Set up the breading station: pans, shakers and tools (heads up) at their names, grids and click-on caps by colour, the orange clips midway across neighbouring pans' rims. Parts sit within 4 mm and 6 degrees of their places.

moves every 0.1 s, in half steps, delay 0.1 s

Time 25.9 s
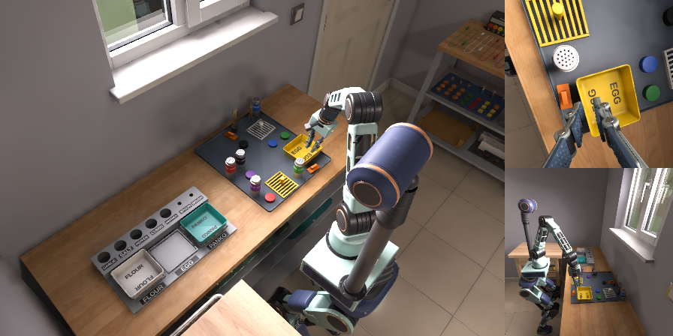C549 R575812554486598513430481568018e586688472

R511534514
R503520503
hold
hold
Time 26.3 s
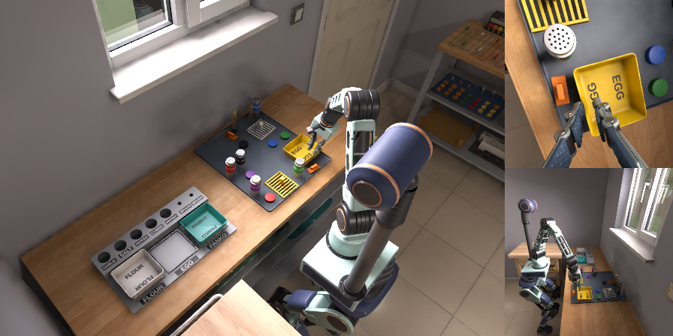C549 R578818556486598514429480568018e586692479

hold
R504512499
R508526501499500498500
R507540502
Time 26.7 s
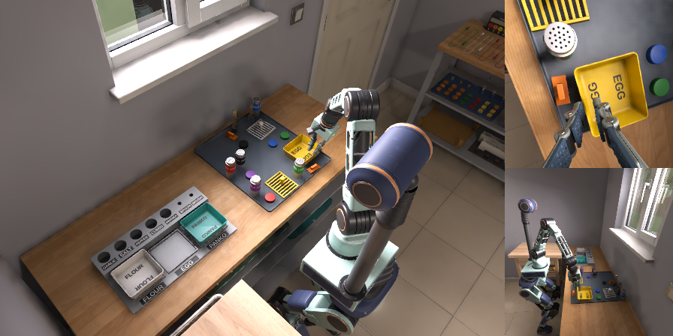C549 R578819556486598514429480568018e586692480

R503546500
R502540499e492516525
R502528499e491512518
R498514501e496506508
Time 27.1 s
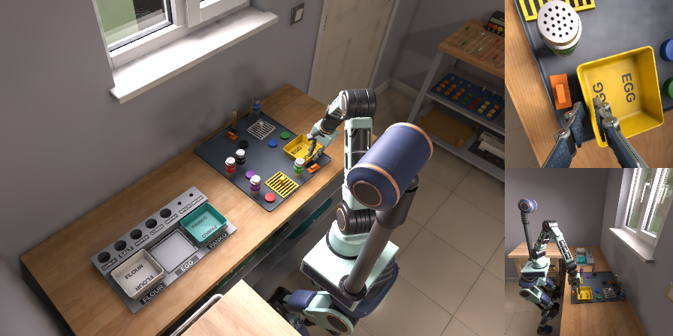C549 R579828556487598513429481568018e586695485

R500504500e501502502
hold
R500498500500502500482
R500500500
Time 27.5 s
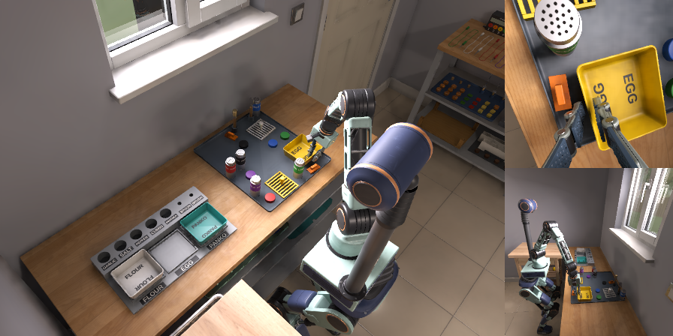C549 R579829556487598513429481568018e585696486

hold
hold
hold
hold
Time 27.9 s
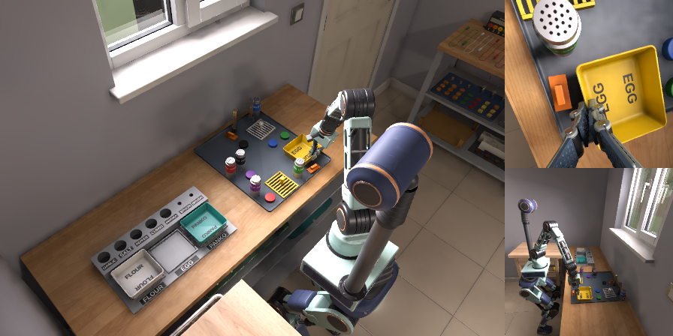C549 R579829556487598514430481569002e585696486

hold
hold
R500484500
R499466498
R497442497
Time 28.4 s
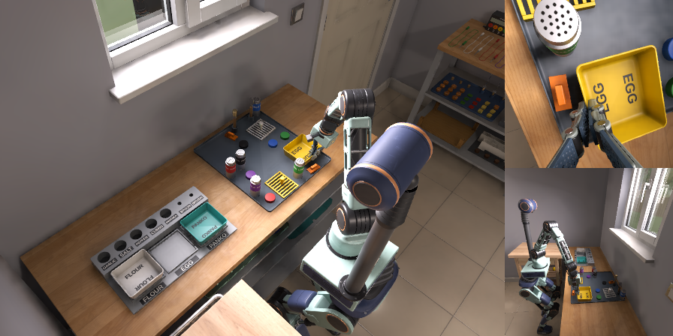C549 R579828556487598513430481569002e585696485

R494424492
R486408486
R475404476
R464408462
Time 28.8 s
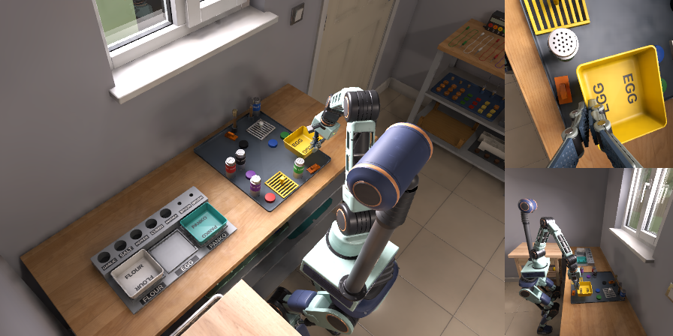C549 R577813555487598514430481569002e585690475

R452418451
R442436442
R434452435
R428468427497498500500
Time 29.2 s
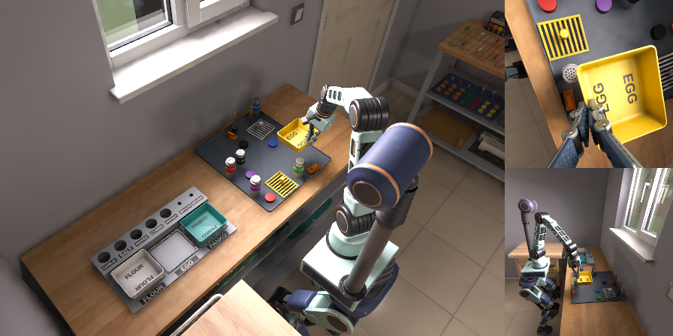C549 R567795545487598514430481569002e586683458

R425480424
R425492424
R424500423
R421506423
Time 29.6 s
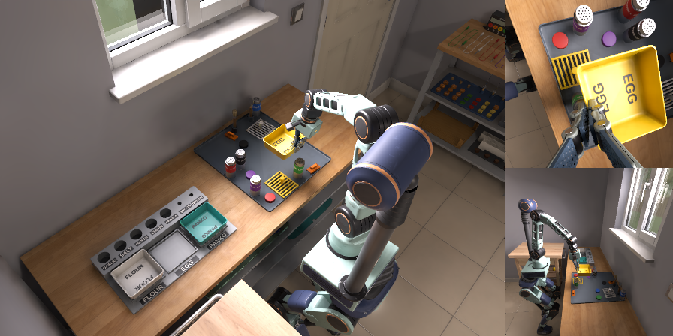C549 R551790529487598513430482569002e588680446

R421512423
R425512424
R425512424
R424512423
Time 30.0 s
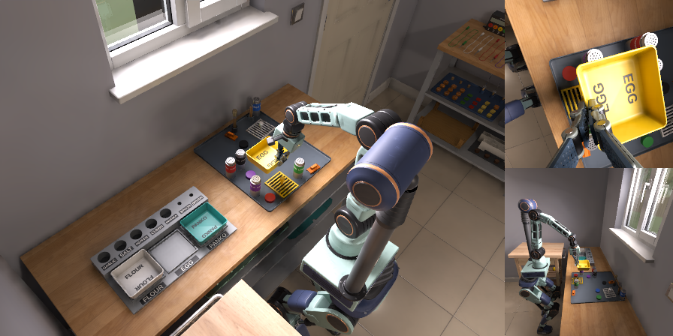C549 R534792512487598513430482569002e589680441

R425510424500502500500
R422510424
R422512424
R425512424
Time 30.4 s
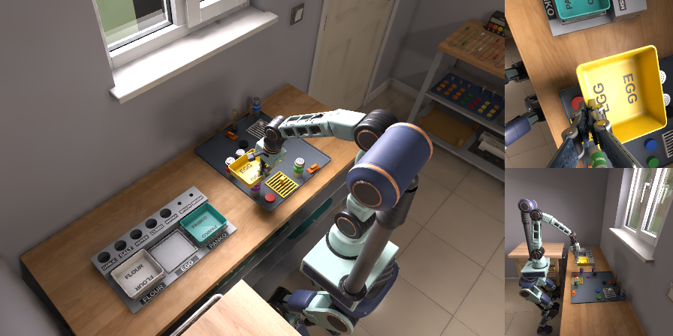C549 R517794495488598513430482569002e586680440

R424510423
R422510424500500503500
R422512424
R422510424
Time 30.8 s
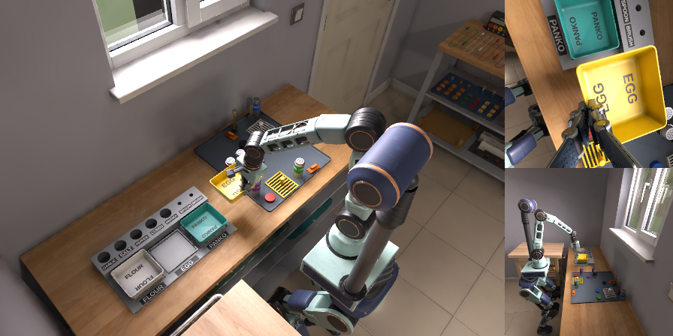C549 R500797478487598513430482569002e579681442

R422510424
R422510424
R422510424
R424512423
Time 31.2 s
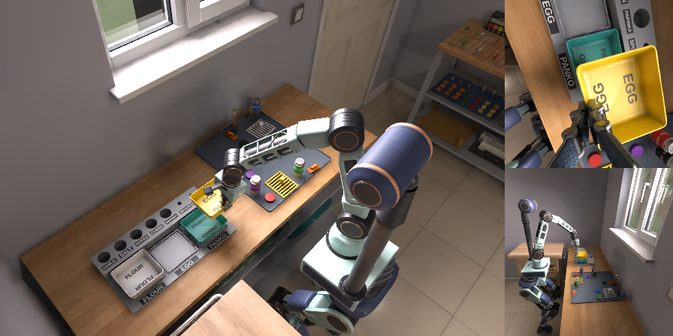C549 R483800461487598513430482569002e567684444

R424514423
R424518426
R424524426
R426532426
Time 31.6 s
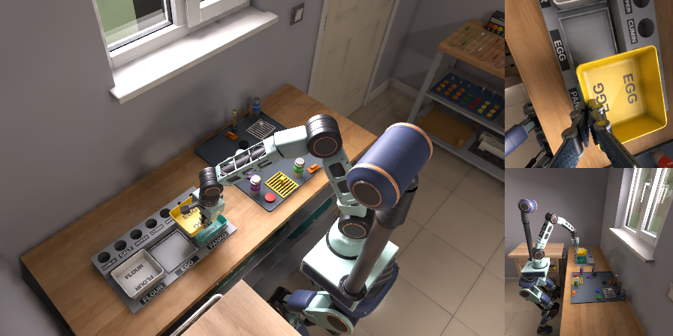C549 R467803444487598513430482569002e552690443

R431540432e433542469
R442550442e439544470
R456556456
R477548478
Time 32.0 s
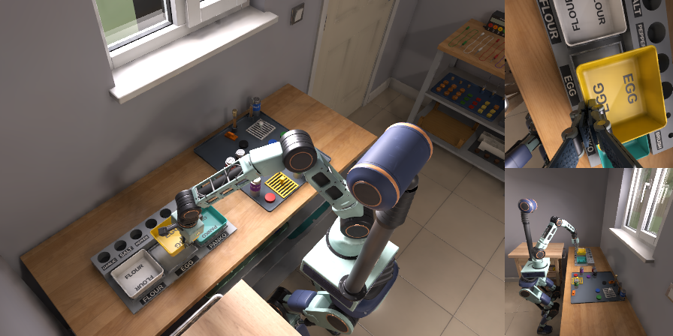C549 R452812429488598512430482569002e536700437

R489536493500500503500
R497518500
R500506500
hold
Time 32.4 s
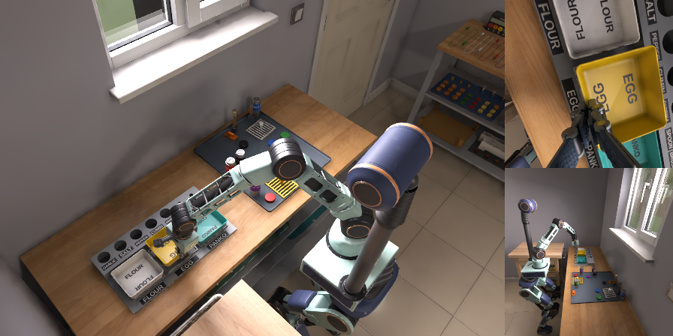C549 R448820426486598512430482569002e531704436

hold
R501508502503500503500
R501518502
R500526500503498503500
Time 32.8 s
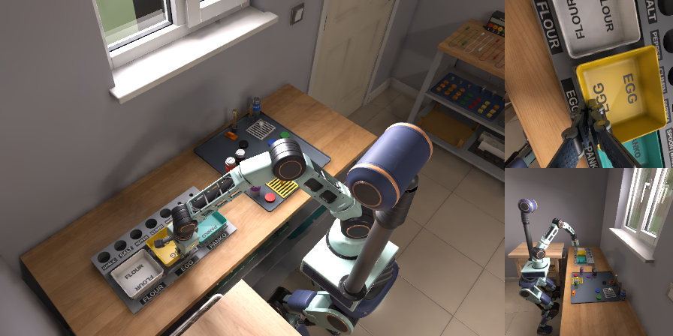C549 R449822426485598513431480569002e531704435

R498530501
R500528500
R500520500
R500510500500500500500
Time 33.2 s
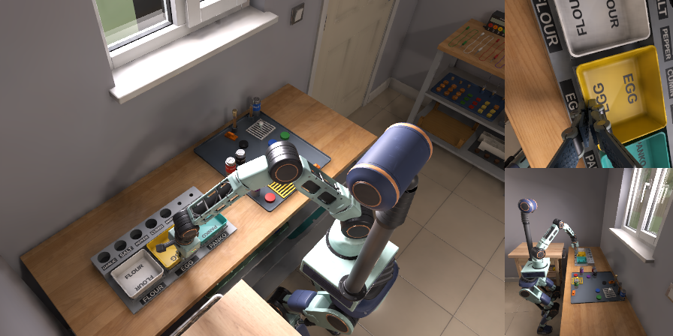C549 R449827426484598514430479569002e529706434

R500506500500500500512
hold
hold
hold
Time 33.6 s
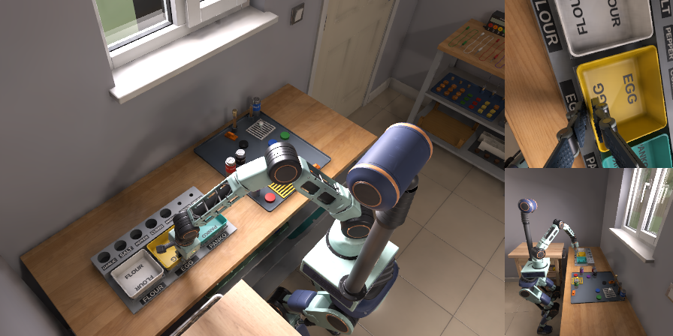C549 R449829426484598514430479569018e528707434

hold
hold
R502484499
R505466496
R507448499
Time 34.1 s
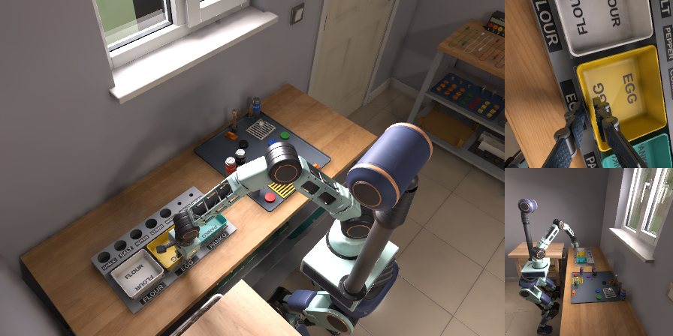C549 R449827426484598514430479569018e529706434

R511438507
R516438536499502498500
R526444567497506497500
R532456590496510498500
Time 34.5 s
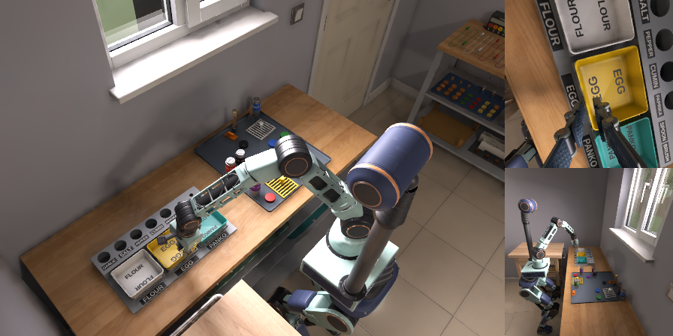C549 R451815429484598514431479569018e536700436

R535468596493512498500
R536476600493514498500
R534482601493516498540
R534484599493516498540
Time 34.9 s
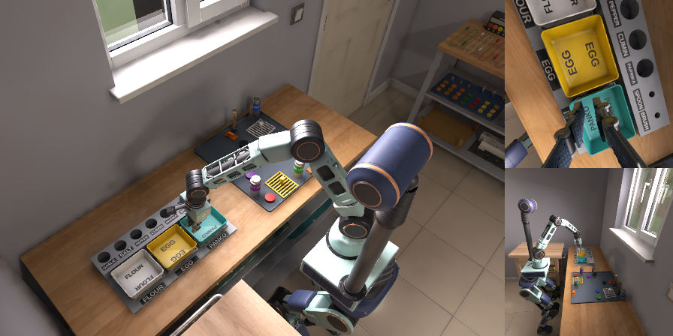C549 R458807450486598511437483576018e545694445

R536486600493516498540
R536488600493516501540
R536488600493516501540
R535488603493516501540
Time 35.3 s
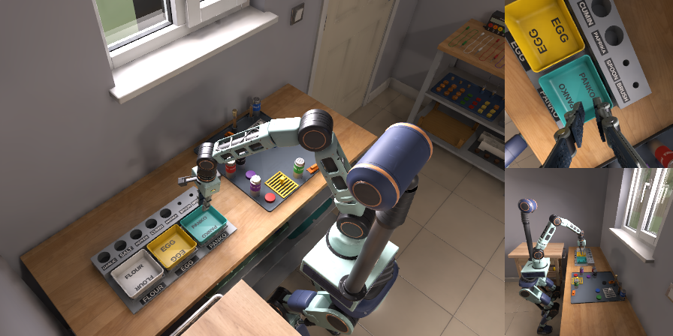C549 R466804471488599507446488583018e551692453

R534488601493516501536
R536490600493514501500
R536490600493514501500
R536492600493516501500
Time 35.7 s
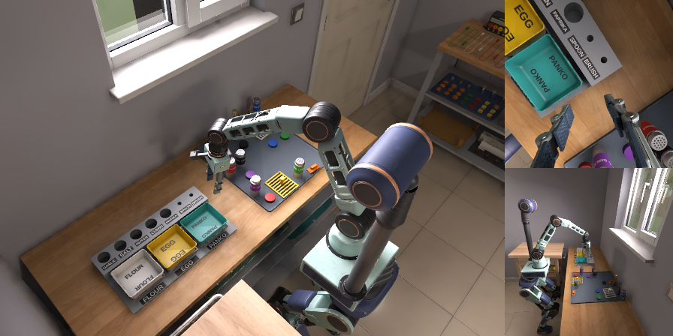C549 R474801494487599502456492590060e556692462

R534494601493516501500
R534496601494516502500
R536502600496514501500
R531508588496510501500
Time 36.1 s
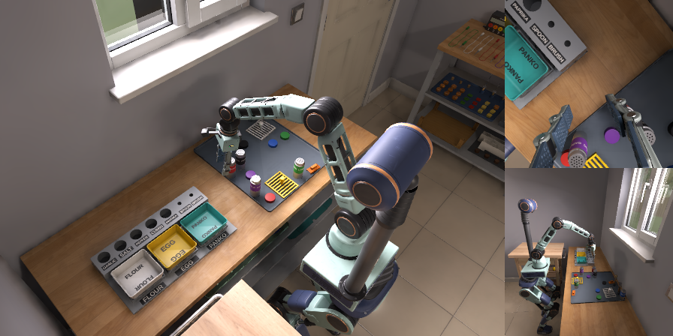C549 R482800516486599498467497594060e558695471

R527516577498506501500
R517522549
R509524526
R502516512
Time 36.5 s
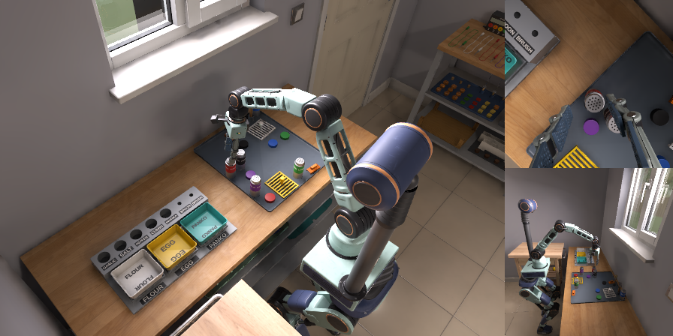C549 R488803532486599497472499596060e558700480

R500506503500502500500
hold
hold
hold
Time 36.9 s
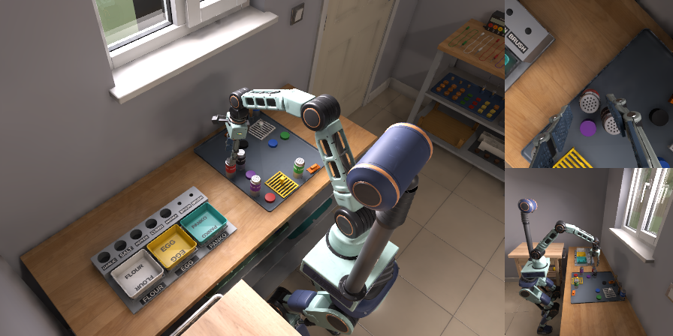C549 R488805534486599497473499596060e558701481

hold
R500512500
R500524500
R500540500
R500548500
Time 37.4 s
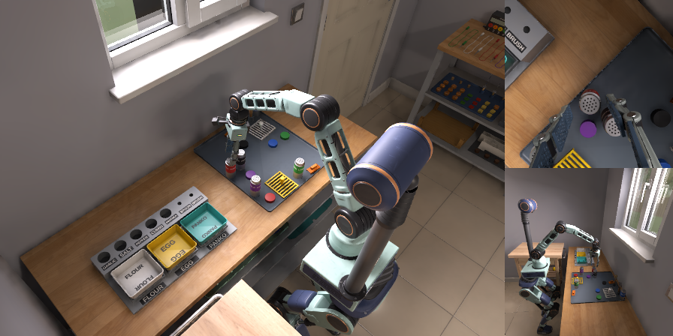C549 R488807533486599497473499596060e558702482

R500552500498500501500
R500546500
R498534501
R499522498
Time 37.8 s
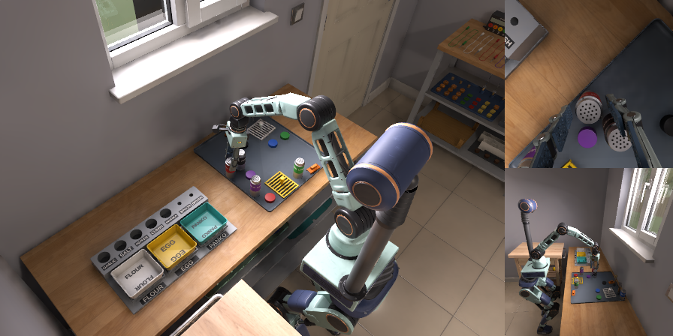C549 R488817534485599496473500596060e556705485

R500510500
R500504500
hold
R500500500500500500460
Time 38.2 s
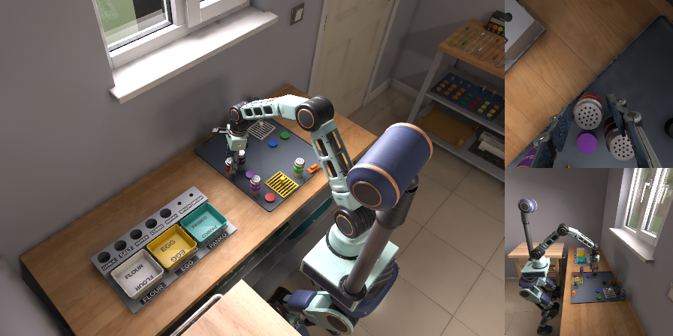C549 R488821534485599496473500596060e555707486

R500500500500500500460
R500500500500500500460
R500500500500500500460
R500500500500500500460
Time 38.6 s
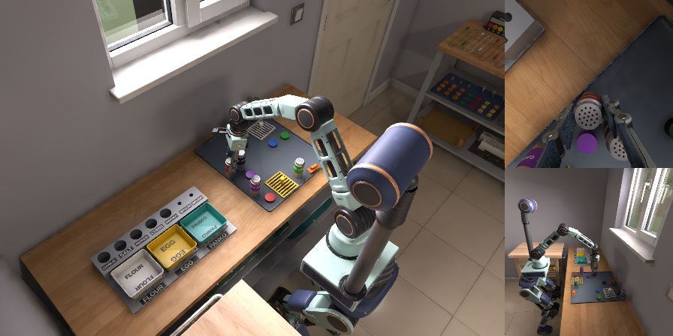C549 R488821534485599496473500596042e555707486

R500500500500500500490
R500500500500500500490
R500500500500500500490
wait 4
R507486505
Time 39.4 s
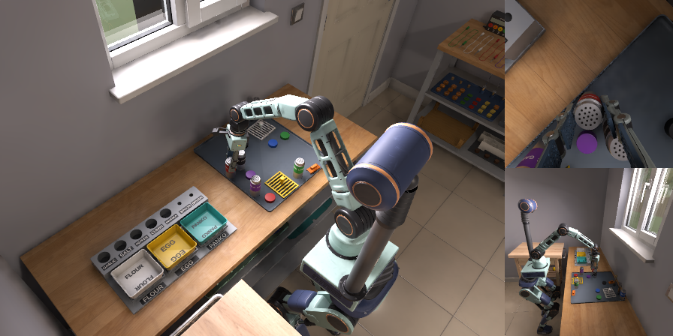C549 R488821534485599496473499596041e555707486

R511470507
R498448494
R475436476500502500500
R449440451500508497500
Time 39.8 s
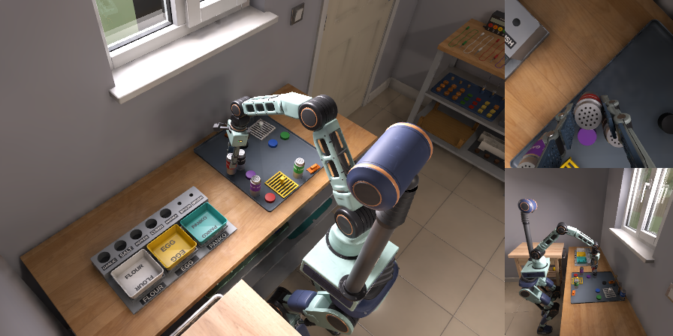C549 R488813533485599496473500596041e557704484

R434454435500514497500
R424466426500520500500
R421472425500522500500
R421478425500522500500
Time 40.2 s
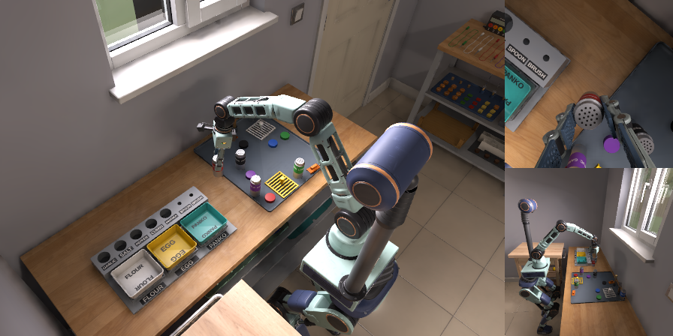C549 R473804519486599498485500599041e552701475

R421484423500522500500
R421486423500524500500
R419486424498524501500
R419490424498522501500
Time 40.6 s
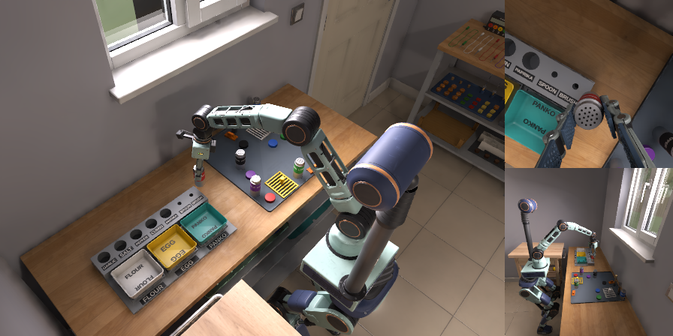C549 R456800502486599500502500600041e543703467

R419494424500522500500
R420498421500522500500
R422502424500522500500
R429510432501516502500
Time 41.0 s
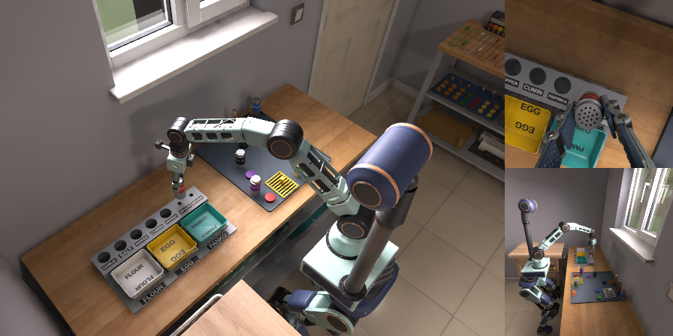C549 R438799485487599502518500598041e531709459

R439520441501510502500
R461528462498506501500
R482528484498502501500
R495518497
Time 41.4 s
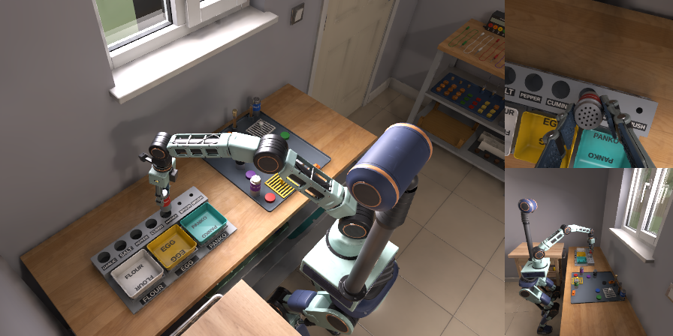C549 R427804475487599503526500597041e522718453

hold
hold
hold
R499510498
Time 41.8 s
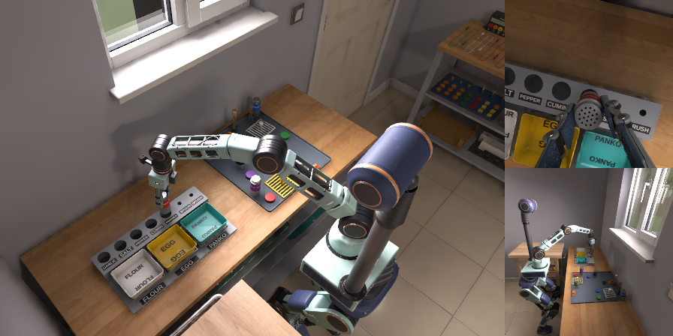C549 R427805474486599503525500597041e521719453

R497520497500500503500
R497526497
R500526500
R500534500
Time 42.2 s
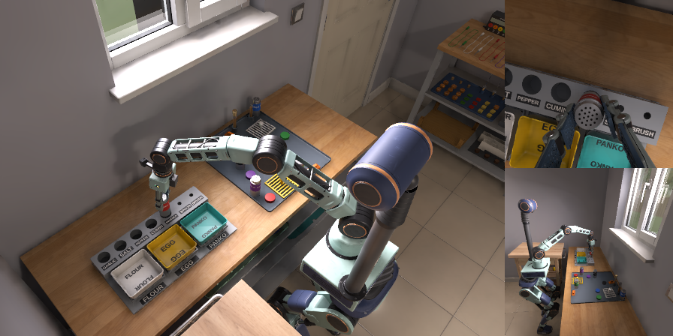C549 R426810474485599503525501597041e521720453

R500540500
R500540500
R500532500
R500518500
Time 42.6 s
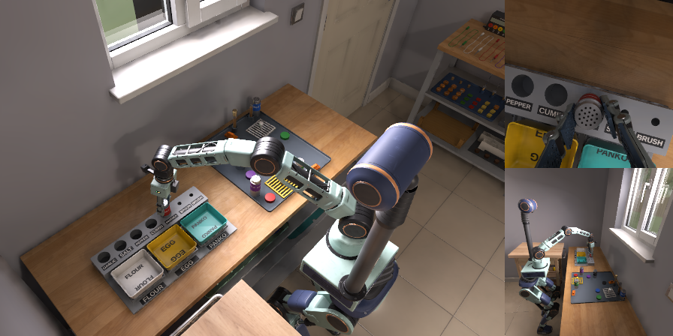C549 R426818474485599503525501597041e519722454

R500508500500500500512
hold
hold
hold
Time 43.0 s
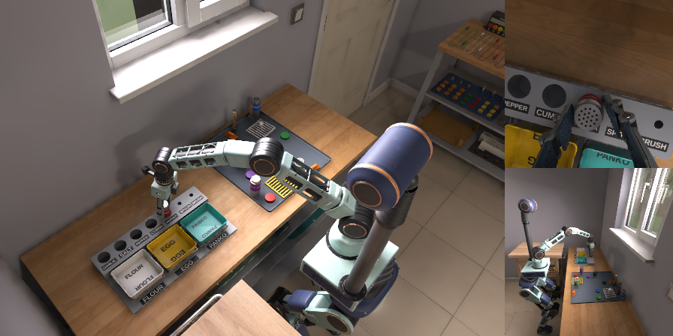C549 R426820474485599503525501597053e519723454

hold
hold
R502484499
R503464500
R504446499
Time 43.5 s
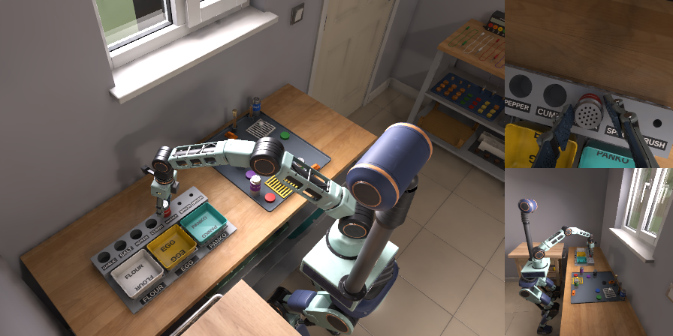C549 R426817474485599503525501597053e519722454

R507436502
R520432515
R534434532500502500500
R554450554500508503500
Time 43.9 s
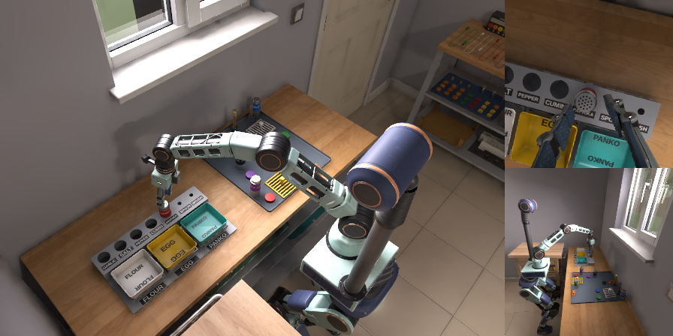C549 R429804476485599503526501597053e523717454

R569466568501512504500
R577480579502516506500
R576488577502518506507
R579494577502520506500
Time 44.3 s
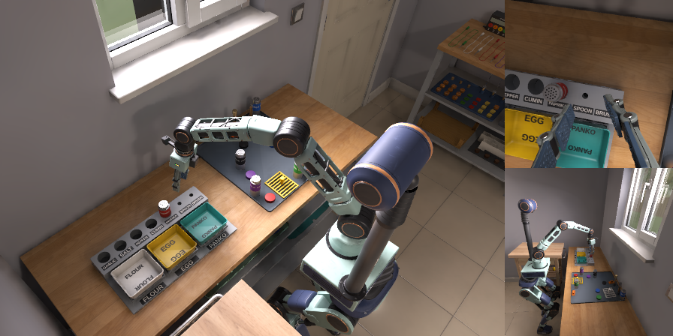C549 R444797491481598506535501594053e535704457

R579496577504518505500
R579498580504518505500
R576500577504518505500
R576502577504520505500
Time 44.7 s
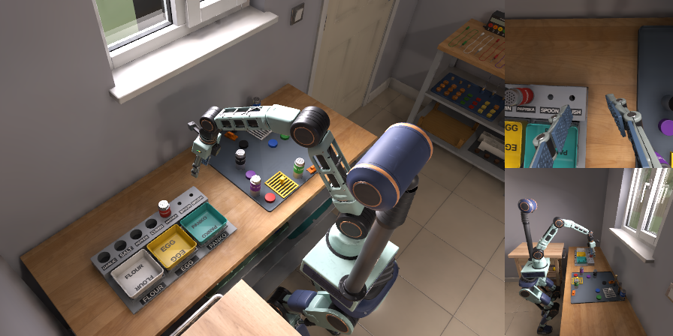C549 R462796508478597511548501588060e548696460

R578502576505520506500
R578504576505518506500
R577506579504518505500
R577512579504518505500
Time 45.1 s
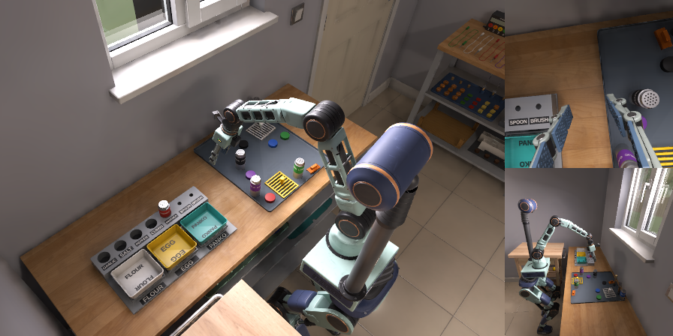C549 R479797525475595518560501580060e557692462

R574516574504518505500
R569522568505514503500
R554528557504508502500
R535530536
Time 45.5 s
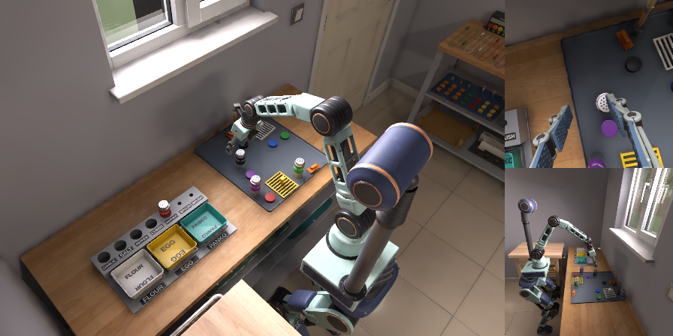C549 R494801541474594523568501573060e562691466

R518528519500502500500
R508516506
hold
R500500500
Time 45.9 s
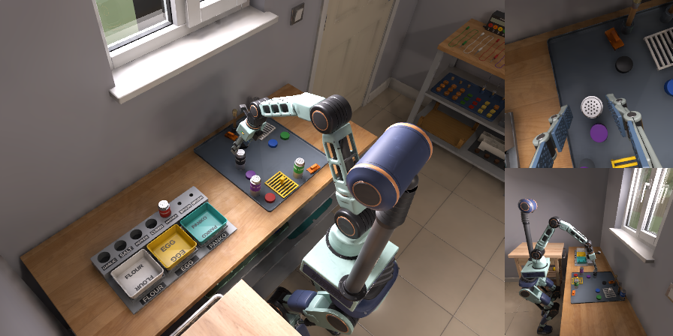C549 R498805545474594524569501572060e563692469

hold
R500502500
R500510500
R500524500
R498538501
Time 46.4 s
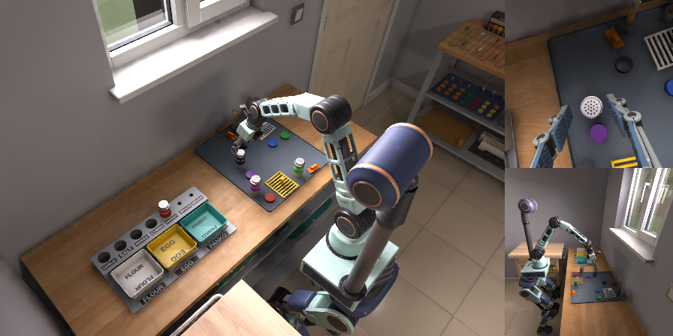C549 R498806545474594524569501572060e562693470

R498548501501500502500
R500550500
R500546500
R499532498
